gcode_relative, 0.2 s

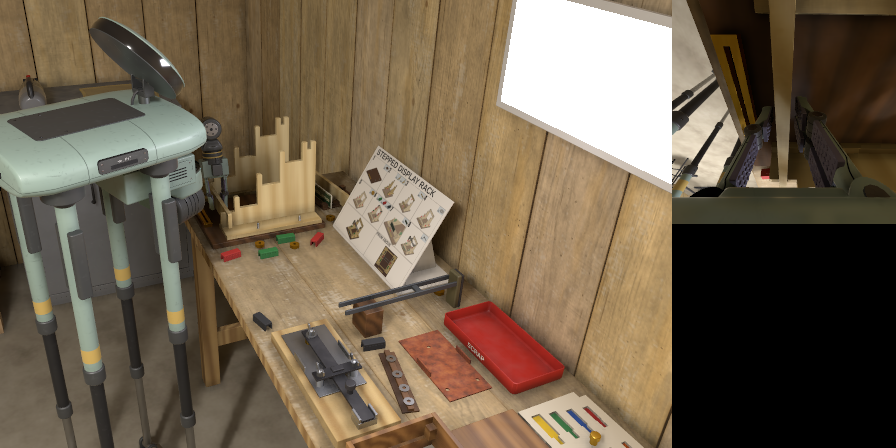R 473 167 57, -8 -21 -97, 94 -34 -1, 28. Base. Camera -643 -1435 1051, 63 61 -48, 70 -71 4

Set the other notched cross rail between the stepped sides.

G91 G1 X-0.4 Y0.2 Z19.4
